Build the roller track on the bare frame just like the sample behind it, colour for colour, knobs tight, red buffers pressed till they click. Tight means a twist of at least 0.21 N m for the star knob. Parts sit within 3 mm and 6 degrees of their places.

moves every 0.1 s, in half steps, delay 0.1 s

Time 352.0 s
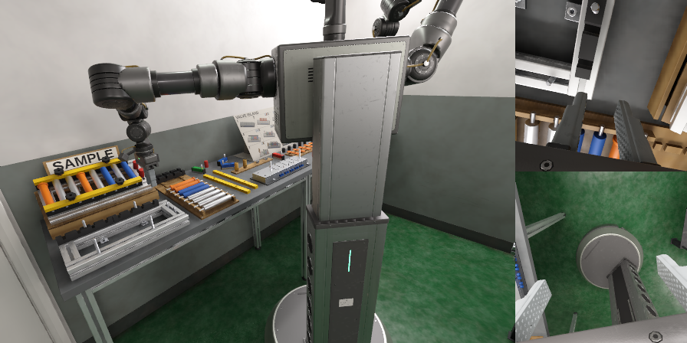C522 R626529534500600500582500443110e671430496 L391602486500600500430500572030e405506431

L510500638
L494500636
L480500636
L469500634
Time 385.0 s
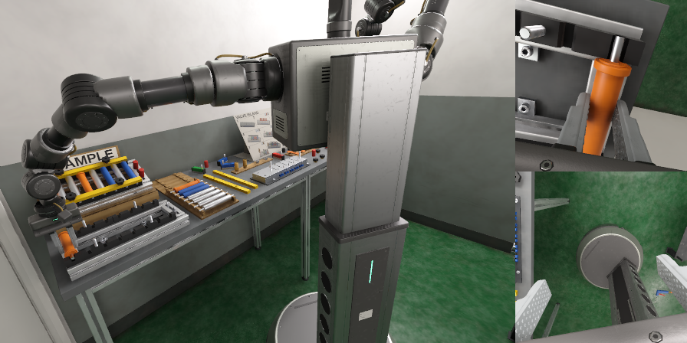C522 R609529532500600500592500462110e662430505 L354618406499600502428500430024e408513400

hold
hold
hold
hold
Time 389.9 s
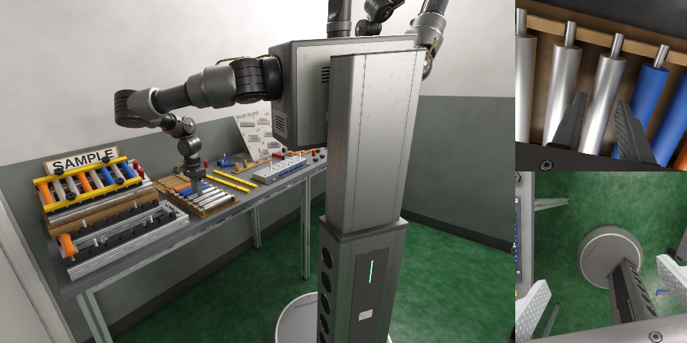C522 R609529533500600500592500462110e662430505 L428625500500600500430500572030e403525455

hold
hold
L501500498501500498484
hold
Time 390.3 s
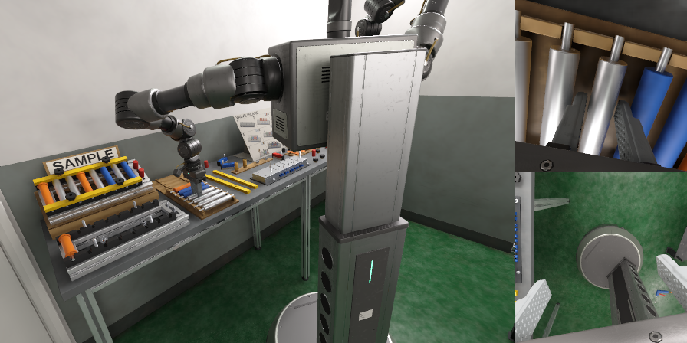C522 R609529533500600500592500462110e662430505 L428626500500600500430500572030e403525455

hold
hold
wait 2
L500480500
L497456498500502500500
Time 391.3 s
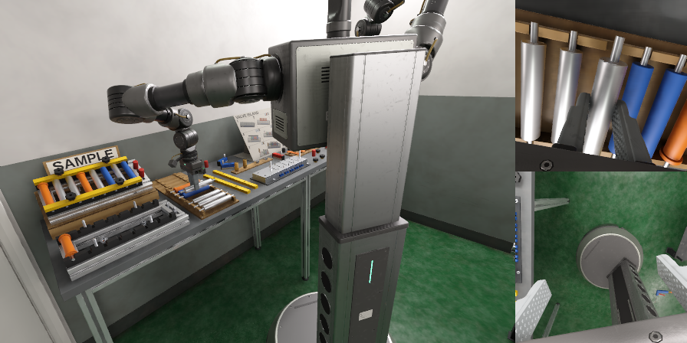C522 R609529533500600500592500462110e662430505 L426613498500600500433500574024e401519449

L432422425498540499500
L424442417498546499500
L416466409498550499500
L413482407498552499500
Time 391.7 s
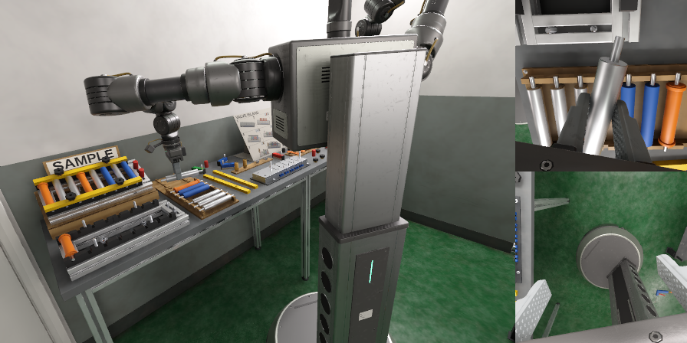C522 R609529533500600500592500462110e662430505 L414597485501600500455501589024e400512429

L412492406498554499500
L412498406498554499500
L414500406499554497500
L414500406501554498500
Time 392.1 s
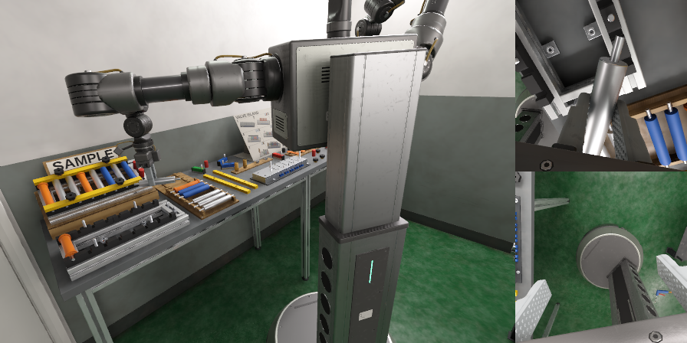C522 R609529533500600500592500462110e662430505 L396594466502600498490502599024e404509410

Re500500500 L413498404501556498500e516468455
L411498403501556498500e514456473
L412498406498554499500e507464486
L414500410500552500500
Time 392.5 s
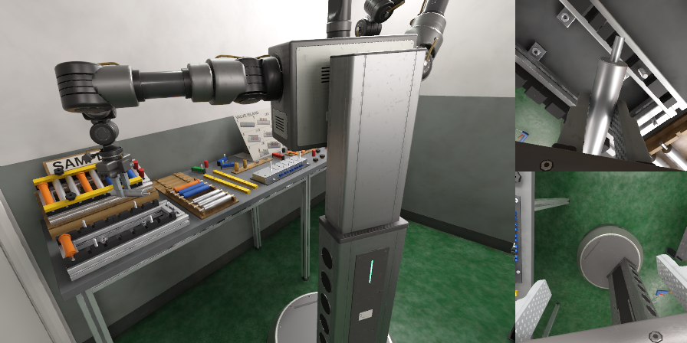C522 R609529532500600500592500462110e662430505 L379595446504600498527501596024e407504401

L421502417501550498500
L431508424499544497500
L442516436498538499500
L454524447498532499500
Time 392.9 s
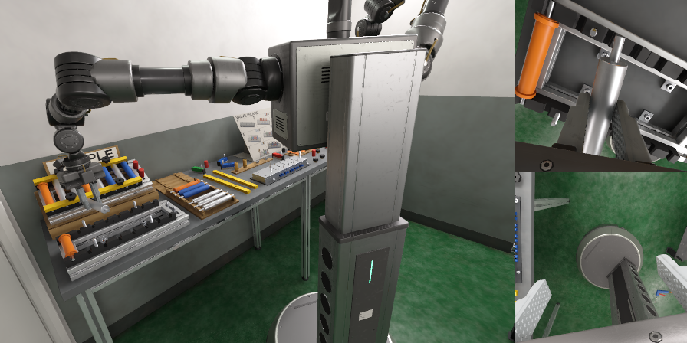C522 R609529532500600500592500462110e662430505 L363595429504600497558500582024e407501401

L468540461500524500500
L481552475500514500500
L493562486500508500500
L500560493
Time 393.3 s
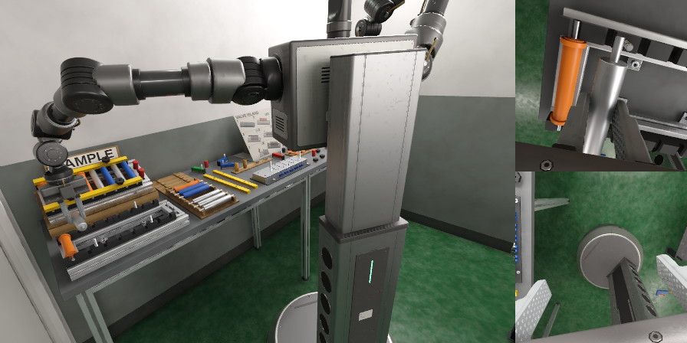C522 R609529533500600500592500462110e662430505 L355603420504600496571500571024e405505406

L504546498
L503526499
hold
hold
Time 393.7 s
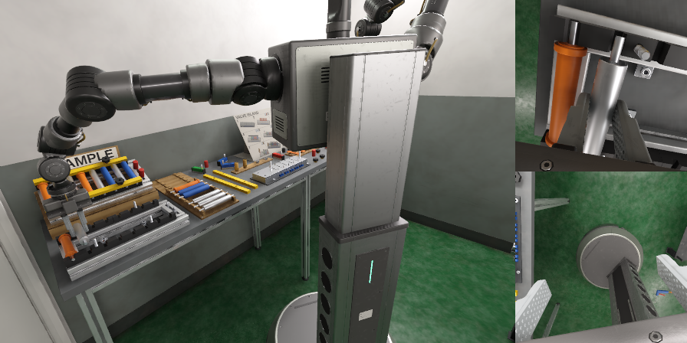C522 R609529533500600500592500462110e662430505 L355612419504600496572500570024e404509409

L500498500
hold
hold
L502506501
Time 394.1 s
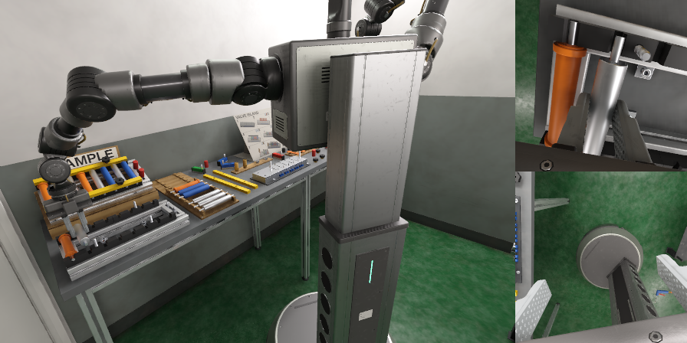C522 R609529533500600500592500462110e662430505 L355613419504600496572500570024e404509410

L502512501
L501512503
L498508503
L499508502502500504500
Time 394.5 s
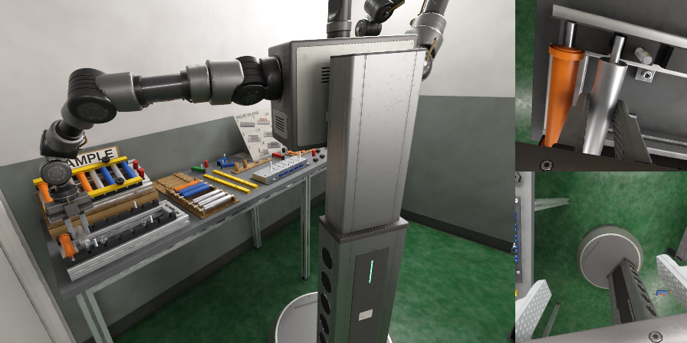C522 R609529533500600500592500462110e662430505 L355615420504600496572500570024e404510411

L500512500504500505500
L501516498505500506500
L501518498507500504500
L501512498
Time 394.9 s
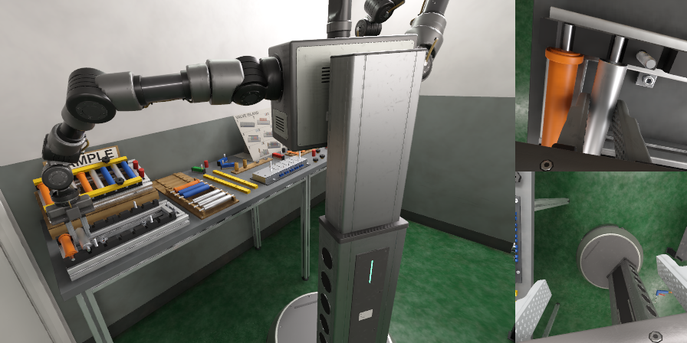C522 R609529532500600500592500462110e662430505 L355618420501600499572500570024e404510410

hold
hold
L500500500
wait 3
L500500500500500500510
L500500500500500500505
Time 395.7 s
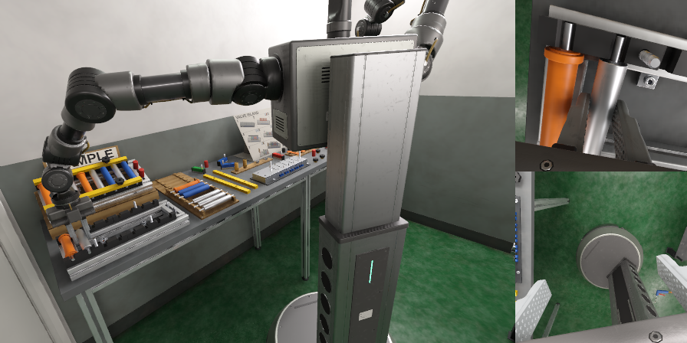C522 R609529533500600500592500462110e662430505 L355619419501600500572500570024e404509409

hold
hold
L500498500
L502482501
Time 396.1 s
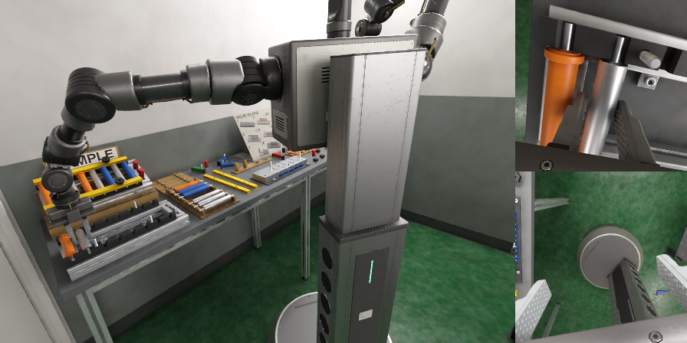C522 R609529533500600500592500462110e662430505 L355619419501600500572500570029e404509409

L503460502
L515432513500492500500
L533410530500480500500
L562426554500466500500
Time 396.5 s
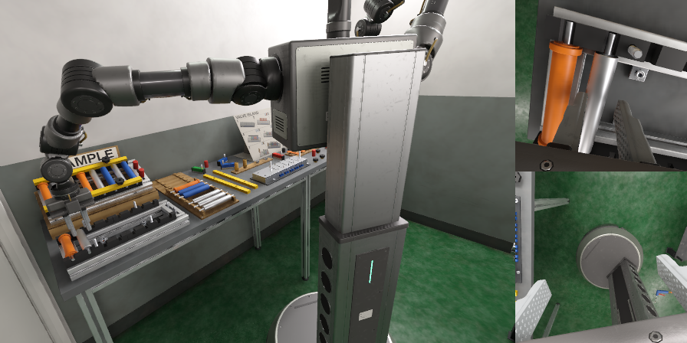C522 R609529533500600500592500462110e662430505 L357610421500600500569500572029e405505406

R502500501 L586460576500454500500
L602490591500446500500
L603500594500444500500
L602502596501444498500
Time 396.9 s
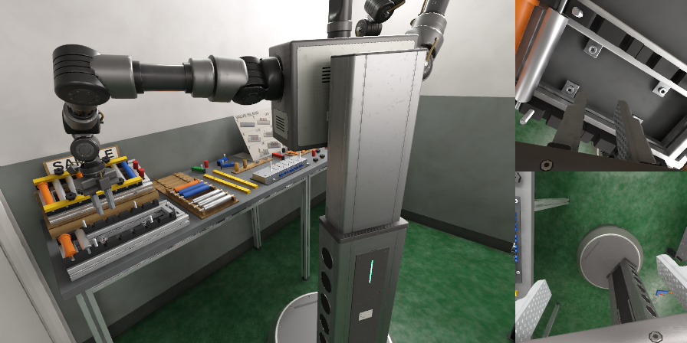C522 R609529533500600500592500462110e662430505 L374602436499600500543500590029e409499398

L603502594501442498500e488526525
L604500592499442497500e483532532
L603500594499444497500
L601500593501444498500
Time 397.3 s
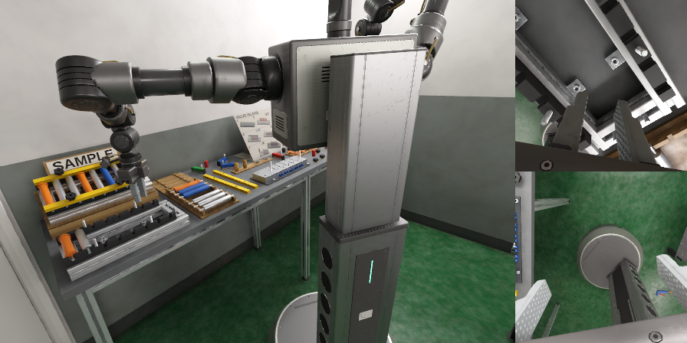C522 R609529533500600500592500462110e661430505 L394602455500600500505500600029e407503402

L603500594500444500500
L602500591500442500500
L601500593499442497500
L596502587499446497500
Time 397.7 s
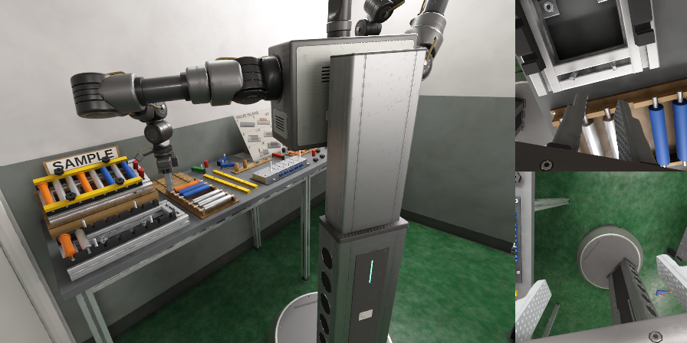C522 R609529533500600500592500462110e661430505 L415602474499600500467500594029e402511417

L589504580500452500500
L576510566500458500500e499524601
L561514556501466498500e506514591
L545524540500474500500e505506571
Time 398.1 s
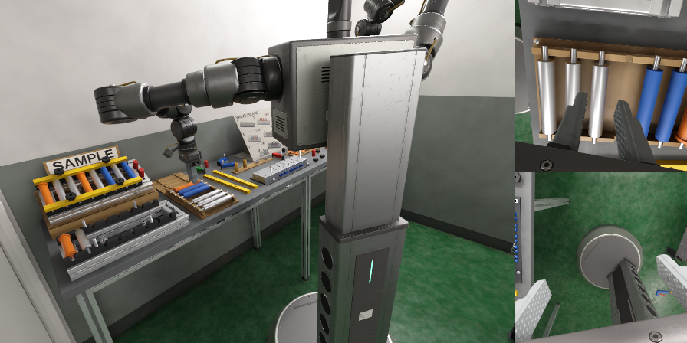C522 R609529533500600500592500462110e662430505 L431603489500600500439500579029e401519439

L532534527500482500500e506508552
L517548514500490500500e506514533
L505558506e506524516
L500552500e502520504
